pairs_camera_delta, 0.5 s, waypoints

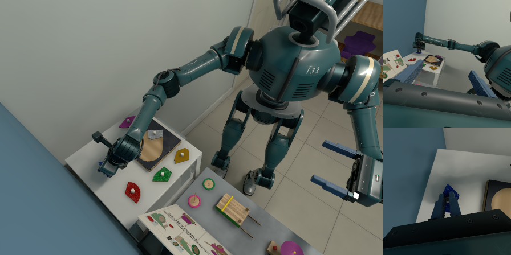R -308 134 742, -59 35 73, 27 -76 59, 12. L 339 88 532, -83 -41 37, 55 -67 49, 110. Base. Camera 1619, 3 -61 -79

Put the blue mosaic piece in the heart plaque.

R: position x=+13 y=-14 z=-6 rotation rx=+0.6 ry=-12.8 rz=-16.5 grip=-12 | L: position x=-1 y=-1 z=+0 rotation rx=+0.0 ry=+0.0 rz=+0.0 | base forward=+0 left=+0 turn_left=+0.0
